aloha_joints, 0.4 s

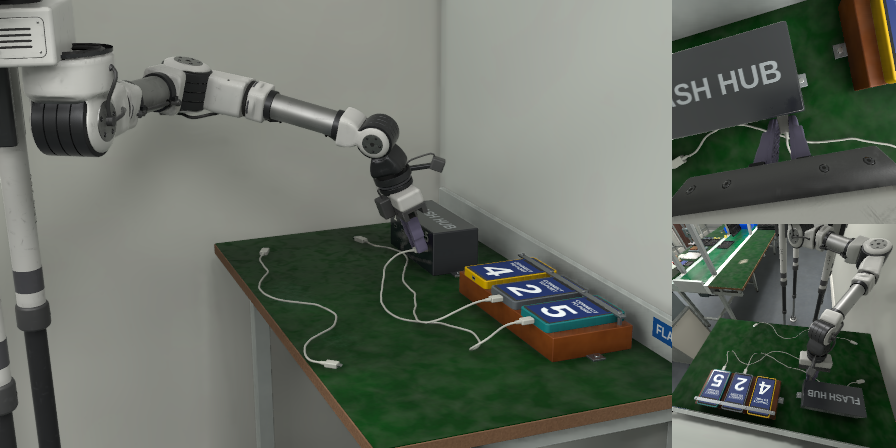R joints -71 90 104 92 103 59 -39, 803 254 797, 34 8 -94, 23 -97 0, 14. Torso joints 621. Base. Camera 480 -1587 1403, 9 95 -29, 99 -10 -2
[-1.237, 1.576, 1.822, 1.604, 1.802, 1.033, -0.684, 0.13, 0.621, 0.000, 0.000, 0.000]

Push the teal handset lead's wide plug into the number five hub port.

[-1.224, 1.562, 1.823, 1.578, 1.839, 0.992, -0.692, 0.00, 0.620, 0.000, 0.000, 0.000]
